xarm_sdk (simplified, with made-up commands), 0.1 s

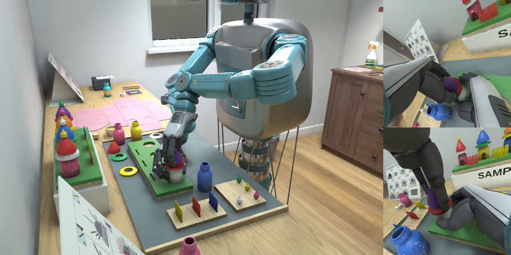R 492 273 60, 0 87 -50, 100 0 1, 37, tips 17 21 124, 22 72 125, 5 73 124. L 493 273 110, 4 4 -100, -65 -76 -5, 42, tips 15 -19 125, 21 -75 126, 4 -77 125. Base. Camera 753 1012 520, -37 -85 -37, -92 40 -1
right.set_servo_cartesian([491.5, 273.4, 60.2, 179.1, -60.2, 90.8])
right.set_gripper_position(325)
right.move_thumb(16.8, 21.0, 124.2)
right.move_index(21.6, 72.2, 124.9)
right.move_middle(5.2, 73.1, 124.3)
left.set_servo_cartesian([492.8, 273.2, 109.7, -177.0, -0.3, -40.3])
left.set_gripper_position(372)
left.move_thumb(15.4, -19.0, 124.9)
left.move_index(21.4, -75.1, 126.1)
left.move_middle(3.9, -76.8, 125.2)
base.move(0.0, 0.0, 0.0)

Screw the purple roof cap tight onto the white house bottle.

right.set_servo_cartesian([491.6, 273.3, 54.8, 179.6, -59.9, 90.3])
right.set_gripper_position(192)
right.move_thumb(17.0, 53.0, 114.2)
right.move_index(20.7, 51.5, 119.0)
right.move_middle(5.2, 63.2, 121.5)
left.set_servo_cartesian([493.1, 273.1, 109.4, -177.2, -0.2, -40.3])
left.set_gripper_position(213)
left.move_thumb(17.7, -46.3, 116.4)
left.move_index(20.2, -54.7, 120.2)
left.move_middle(4.3, -65.2, 122.2)
